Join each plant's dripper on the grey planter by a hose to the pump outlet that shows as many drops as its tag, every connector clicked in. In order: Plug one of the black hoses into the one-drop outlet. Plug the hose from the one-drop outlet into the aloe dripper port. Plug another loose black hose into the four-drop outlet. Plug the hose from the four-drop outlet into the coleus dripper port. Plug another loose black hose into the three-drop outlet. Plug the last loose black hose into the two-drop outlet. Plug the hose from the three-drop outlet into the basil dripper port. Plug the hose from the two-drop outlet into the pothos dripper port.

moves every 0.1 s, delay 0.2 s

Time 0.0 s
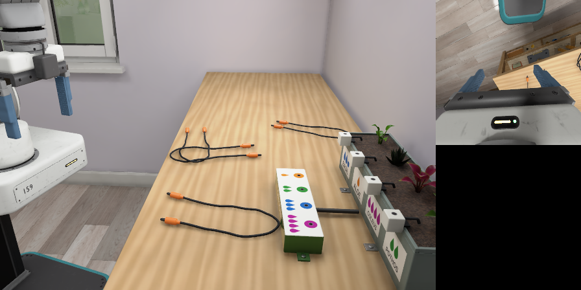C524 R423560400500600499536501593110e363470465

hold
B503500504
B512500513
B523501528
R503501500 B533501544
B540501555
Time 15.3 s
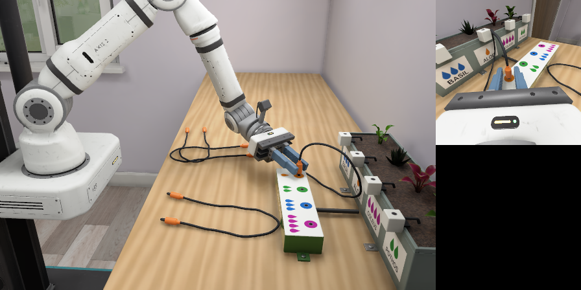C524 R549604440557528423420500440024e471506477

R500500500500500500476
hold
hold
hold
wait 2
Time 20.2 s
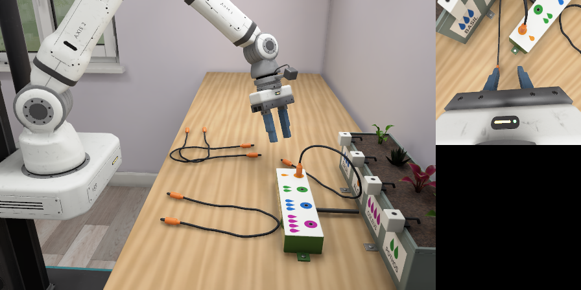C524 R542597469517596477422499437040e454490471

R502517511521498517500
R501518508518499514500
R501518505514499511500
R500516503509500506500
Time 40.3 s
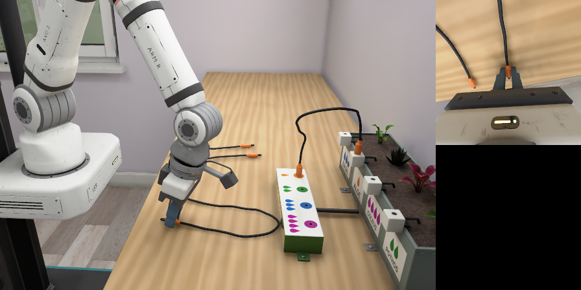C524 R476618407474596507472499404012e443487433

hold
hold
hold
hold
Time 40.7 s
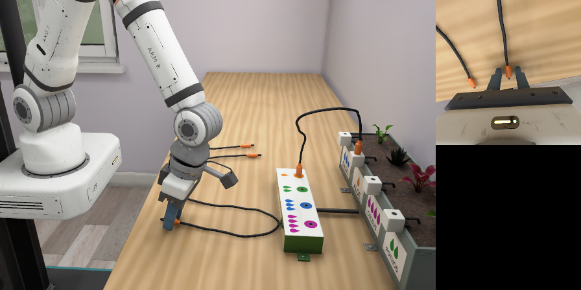C524 R476618407474596507472499404032e443487433

hold
R500499500
R500496500
R500493500
R500490500
R499490500
R499494500
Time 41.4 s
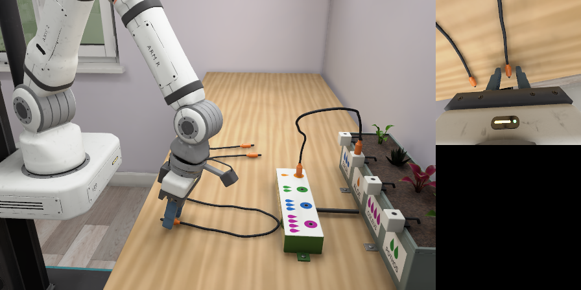C524 R476616407474596507472499404032e441486434

hold
hold
hold
R500503500
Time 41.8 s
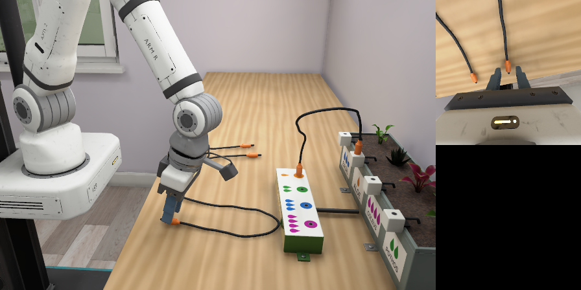C524 R476614407474596507472499404032e441485435

R501505500501499500500
R501506500
R500505500
R500505500
R500505500
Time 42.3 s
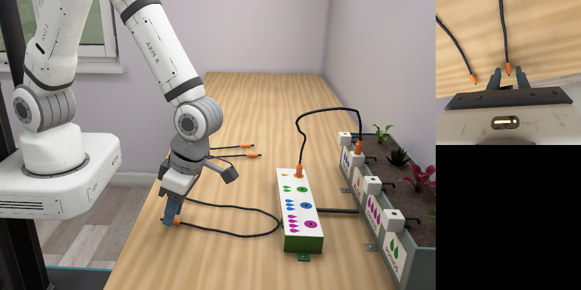C524 R476616407473596507473500404032e442487434

R500505500
R500503500
R500502500
R500500500
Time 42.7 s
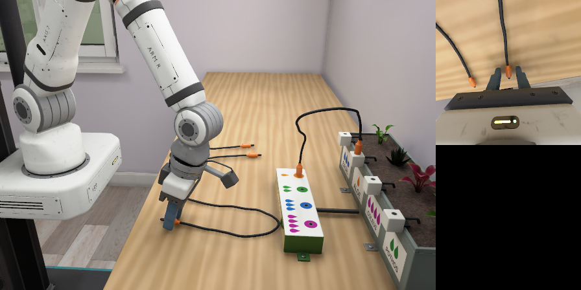C524 R476618407473596508473500404032e443487433

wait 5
R500500500500500500468
hold
hold
hold
hold
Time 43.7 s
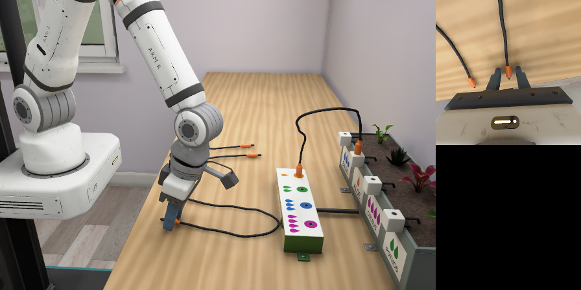C524 R476618407473596507473500404023e443487433

hold
hold
hold
R500495500
R500490498500500499500
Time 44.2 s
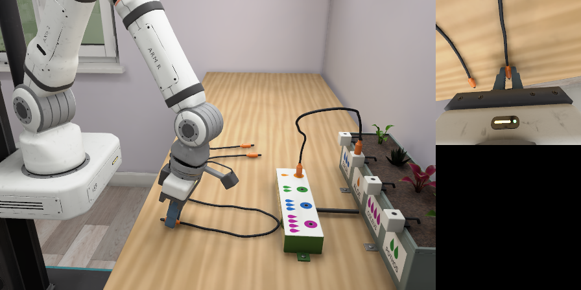C524 R476618407473596507473500404012e443487433

R501484493501498495500
R501481489502496492500
R503479484502495488500
R506480480503494485500
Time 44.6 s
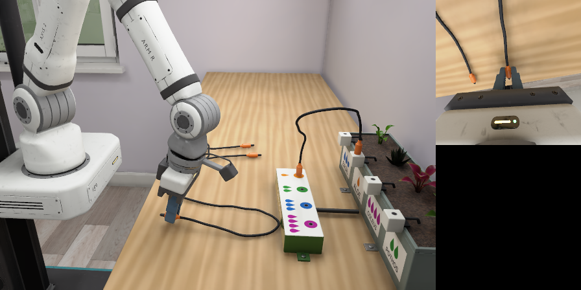C524 R477612404480598508476503403012e438484434

R508481476503492483500
R510482474503492483500
R514484474503492483500
R517485473503492483500
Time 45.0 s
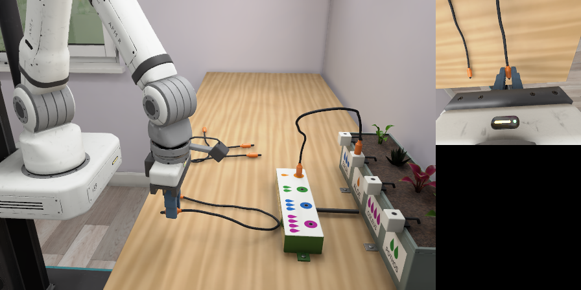C524 R480603394502599512488512401012e428480433

R520486474503492482500
R523487477503492482500
R526489480503492482500
R528491483504492482500
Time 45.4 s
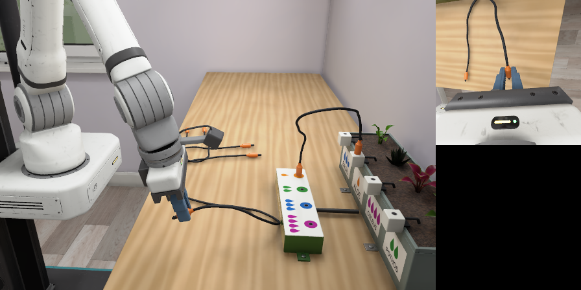C524 R488597383526595518504518402012e426482427

R531493486504492482500
R533494490503493482500
R535495495503493483500
R536496499503492483500
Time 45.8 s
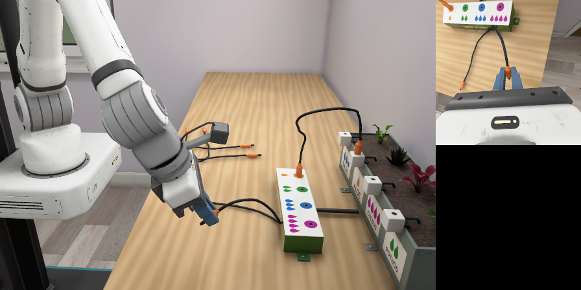C524 R502594377547584527521520404012e429486419

R537498503503492482500
R538499506503493482500
R538500510503493482500
R537501514504492482500
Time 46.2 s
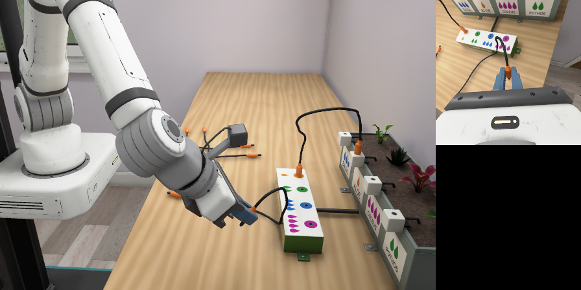C524 R518593378563568537537516408012e436493413

R535502516504492482500
R533504517503493482500
R529505518503493483500
R525505517503493484500
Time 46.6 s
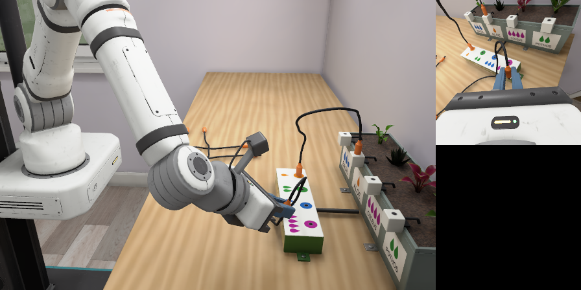C524 R534594385573548549551509414012e445503408

R521507515503494487500
R517508512502496490500
R511507509502497493500
R506506506501498496500
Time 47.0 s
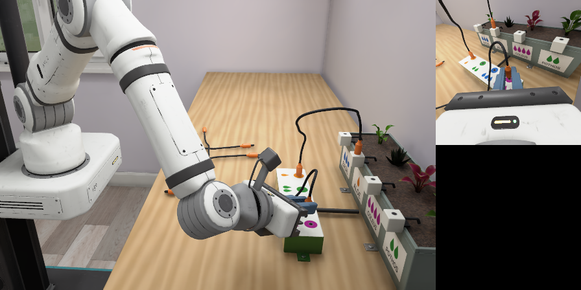C524 R543597392576531557560501420012e452512405

R503504503
hold
hold
hold
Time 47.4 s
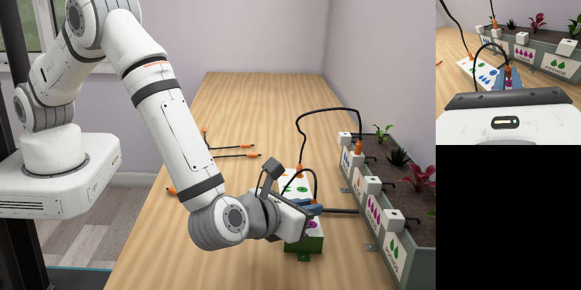C524 R545599393576528559561500421012e455515404

hold
R499501500
R499503499
R499504499
R499504499
R499504500
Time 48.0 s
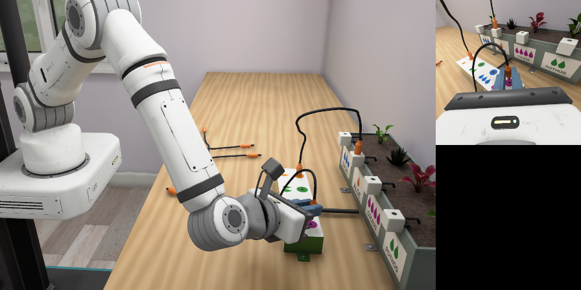C524 R545600393576528559561500421012e455515404

R499504500
R500504500
R500505500
R500506500
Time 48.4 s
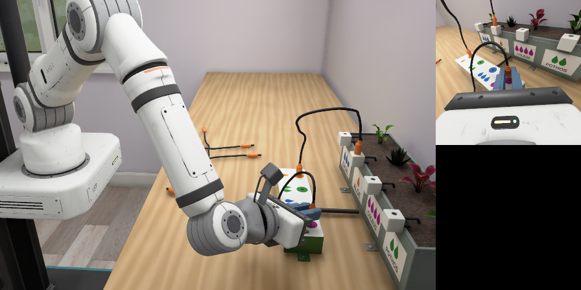C524 R544602393576528559561500421012e455517403

R500506500499500501500
R500508500
hold
hold
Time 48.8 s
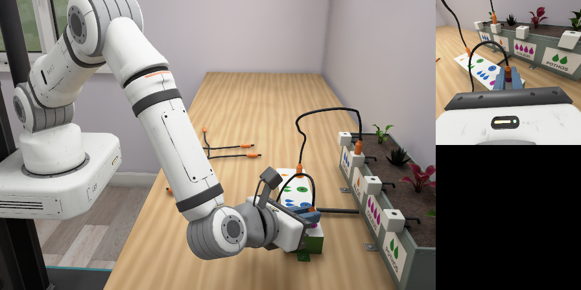C524 R545603393576528559561499421012e456518403

R499505499
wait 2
R500507500
R500510500
R500512500499500503500
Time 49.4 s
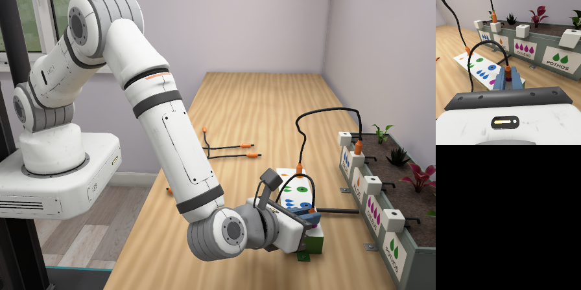C524 R545604393576527559561499421012e456518402

R500514500
R500516500498501504500
R500518500
R500520500498500505500
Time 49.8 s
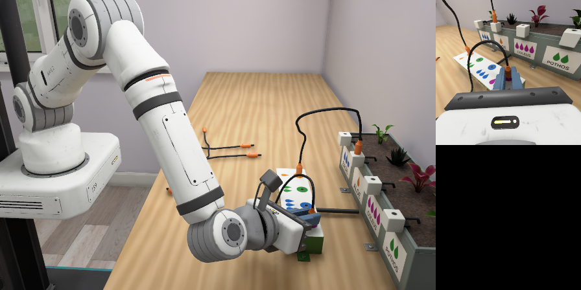C524 R545604393576527559561499421012e456519402

R500519500498500505500
R500522500497500505500
R500524500
R502503499500500500500
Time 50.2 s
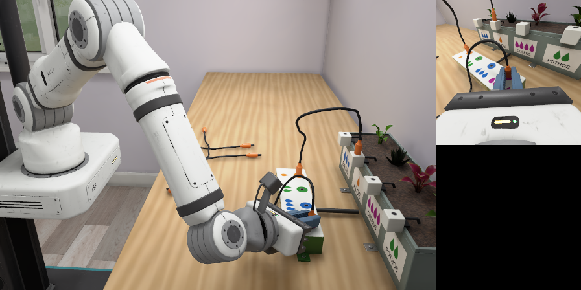C524 R545605393576527559561499421012e457520402

hold
hold
hold
hold
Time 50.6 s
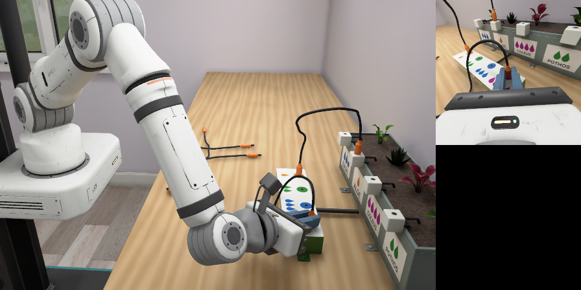C524 R545605393576527559562499421012e456520402

hold
R502500499
R501497499
hold
hold
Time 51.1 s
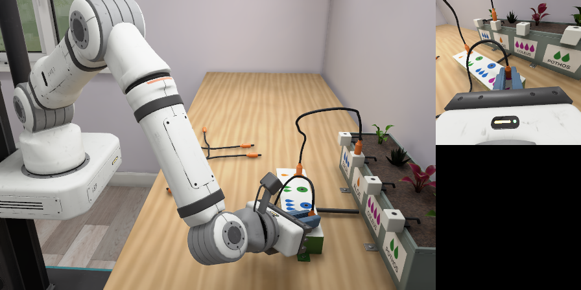C524 R545605393576528559562499421012e456519402

R501498500500501500528
hold
R500499500500500499500
R499500500
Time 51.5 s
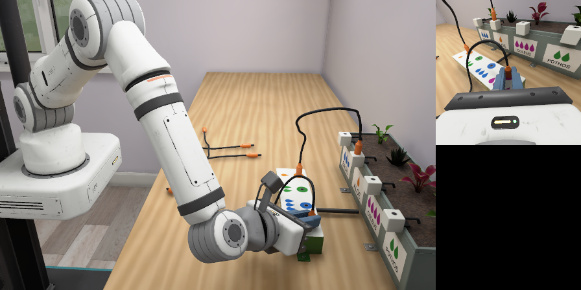C524 R545605393576528559561500421022e456518403

R496498498
R492496496
R486494494497497497500
R481492494493493494500
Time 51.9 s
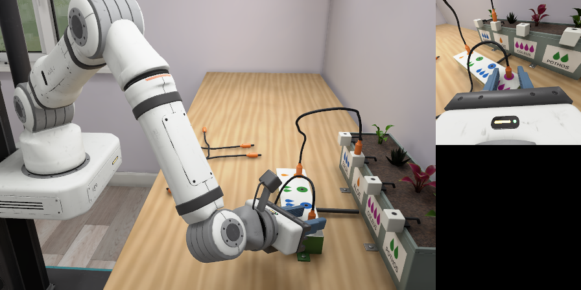C524 R543604392576528559561499421040e455518402

R480492497488489490500
R481493500486485487500
R483494502485483486500
R483495503484482485500
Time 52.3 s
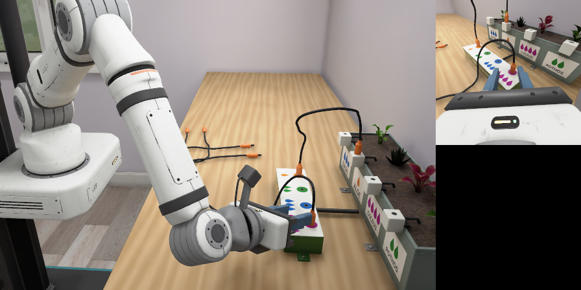C524 R535601391570527566571478433040e451516400

R483495505485482484500
R483496507486482484500
R482496508486481484500
R482496509486481484500
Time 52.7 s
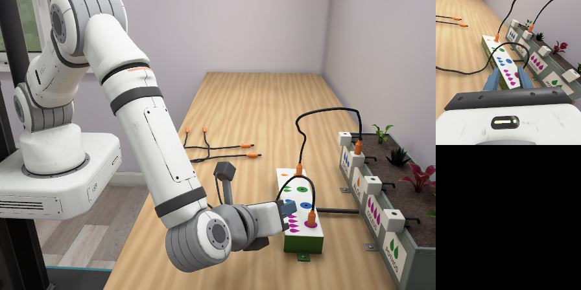C524 R527599393557529577577448462040e450517399

R482496509487480483500
R482497510488480483500
R483497511488480484500
R483497512489480484500
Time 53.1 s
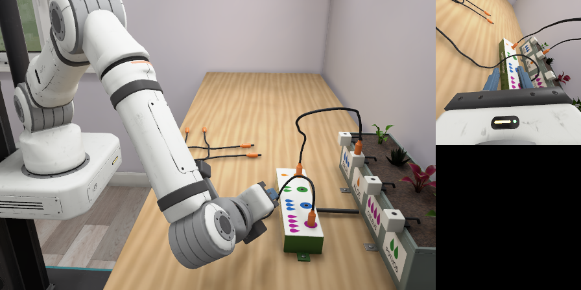C524 R519597397541533585566425497040e450515399

R482498513490479483500
R482498513490479483500
R483498513490479484500
R483499514490479484500
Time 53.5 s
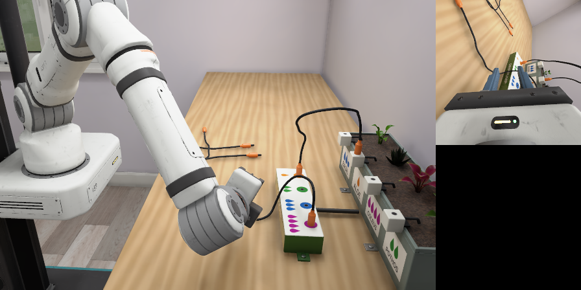C524 R512596402522539589542413528040e450512402

R483499514491478483500
R483499514492478483500
R484500514493478484500
R484500513493478484500
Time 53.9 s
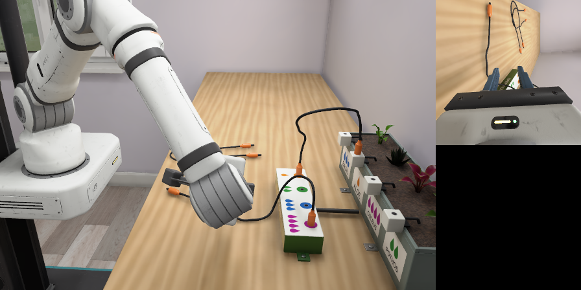C524 R504596408504548587506413548040e451508408

R484500514493477484500
R484500514493477484500
R485501514494477484500
R485501514494477484500
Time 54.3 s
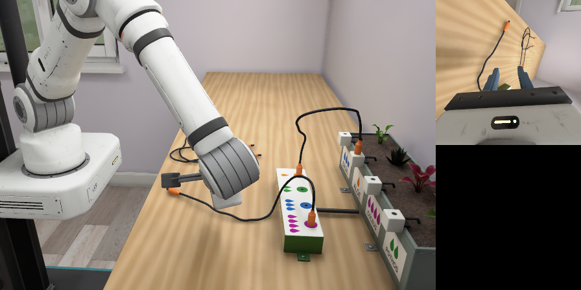C524 R497596414488558580468421552040e450502415

R485501514495477485500
R485501514495476485500
R486503513496476485500
R486503513496476485500
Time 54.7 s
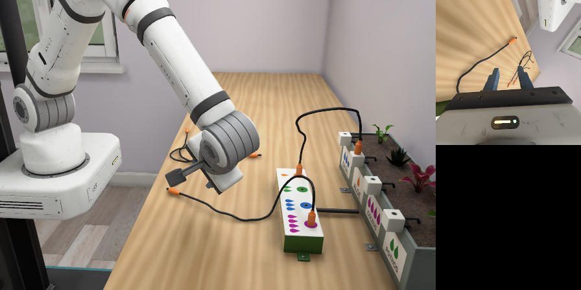C524 R491596420476569569434437540040e448495423

R487503512496476486500
R488503513496476486500
R488504512497475486500
R488504511498475486500
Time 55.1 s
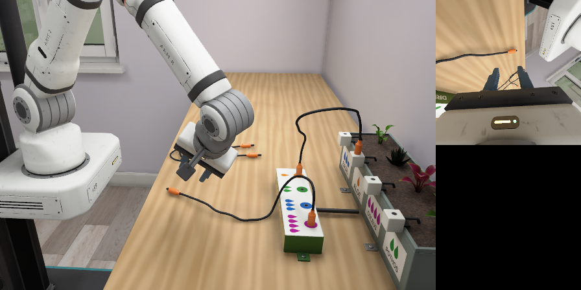C524 R485598426469578554412456514040e445489431

R489505510498475487500
R490506510498475487500
R491506509498475487500
R491506508498475488500
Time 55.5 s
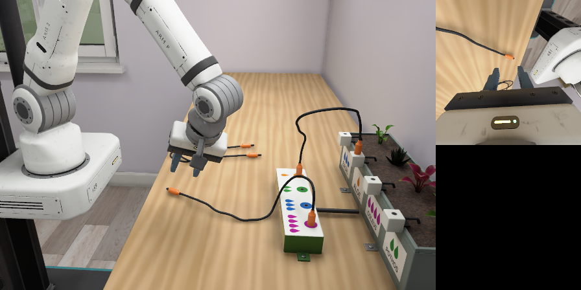C524 R481600431468586539406474479040e440484439

R491506508499474488500
R493507507499474488500
R494508506499475489500
R494509505500477491500
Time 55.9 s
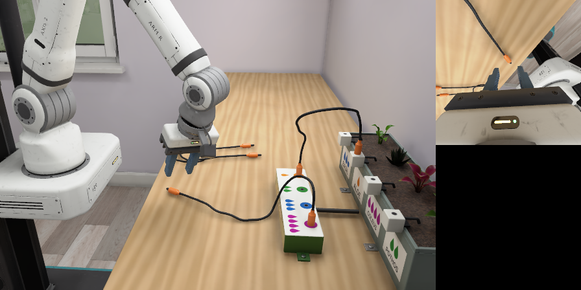C524 R477603434472593525418490444040e435480445

R495509504500481492500
R497509503500485494500
R498509502500490496500
R499509501500494498500
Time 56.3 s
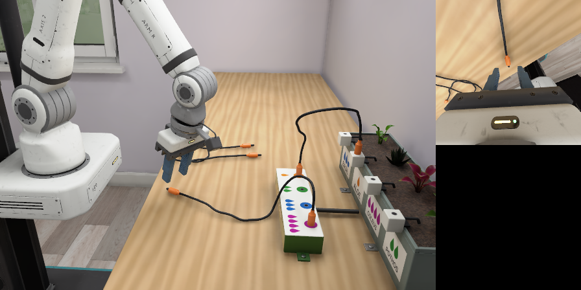C524 R475607436477596517438499422040e433479448

R499506500
hold
hold
R500499500
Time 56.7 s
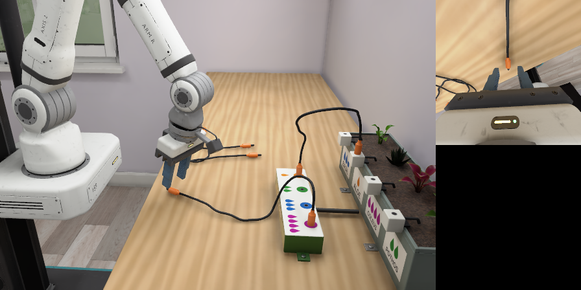C524 R475610436478596516442500419040e435479448

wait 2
R500501500499500499492
R500504500499501498500
R500505500499502498500
R500506500
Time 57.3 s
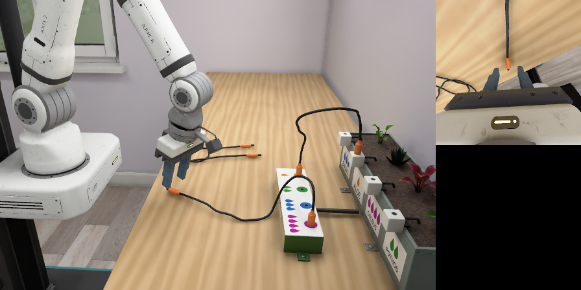C524 R475610436479597515441500419036e434479448

R500506500499501499500
R500505500498501499500
R500505500498501498500
R500505501
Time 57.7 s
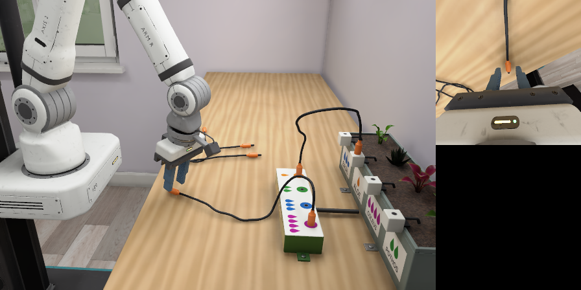C524 R475613436481597514440500420032e435480448

R500506500
R500506500
R500505500500501499500
R500505500
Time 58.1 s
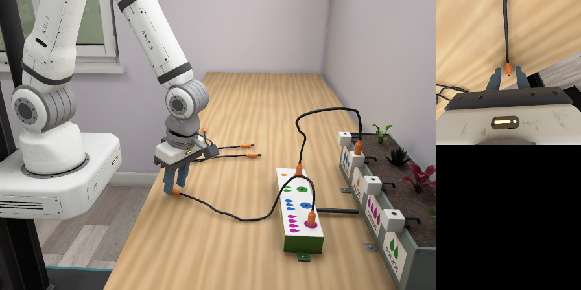C524 R475615436483598513439500421032e437480447

R500505500
R500505500499500500500
R500503500
R500502500
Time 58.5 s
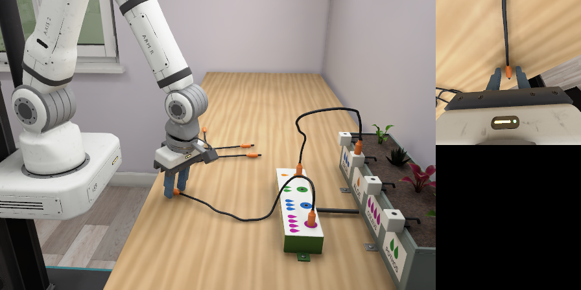C524 R475618436484598513439500421032e438481447

R500503500
R500500500
hold
hold
hold
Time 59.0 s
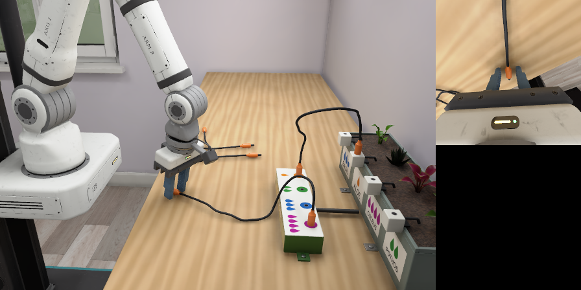C524 R475618436484598512439500421032e438481447

hold
hold
R500500500500500500468
hold
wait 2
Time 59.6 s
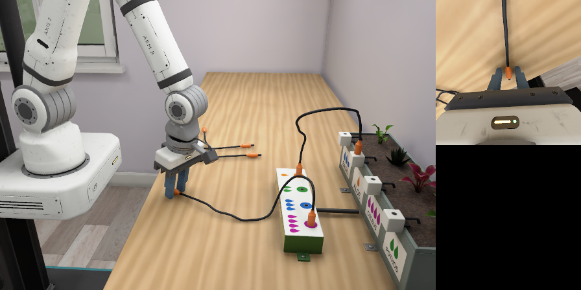C524 R475618436484598512439500421020e438481447

hold
hold
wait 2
R500495500500501501500
R501490499500503501500
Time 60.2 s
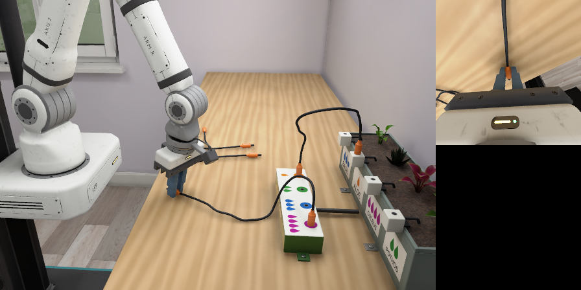C524 R475618436484598512439500421012e438481447

R503487499500507502500
R504486498500511504500
R506486498500516505500
R508486497500519506500
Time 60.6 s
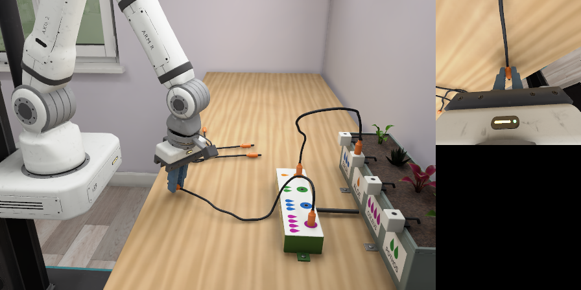C524 R476613436482597514431497428012e436480447

R509487496500521507500
R509488496500522507500
R510488496501523508500
R511488496501522508500
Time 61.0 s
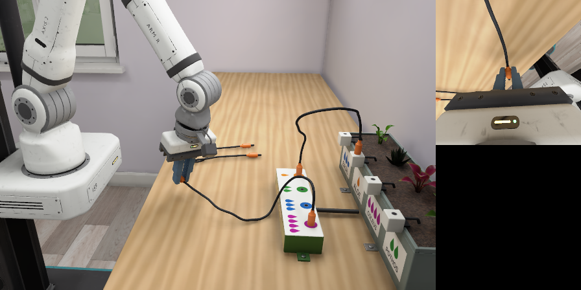C524 R480607434478595520413490453012e436480446

R513489495501522508500
R513489495501522508500
R514489495501522509500
R515489494502522509500
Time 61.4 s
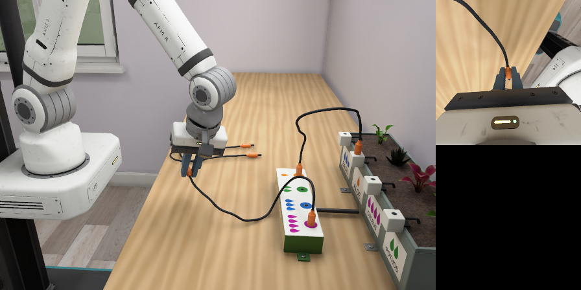C524 R485602432475592530404479484012e439482443

R516489494502522509500
R516489493502521509500
R517489493503521509500
R518490493503521509500
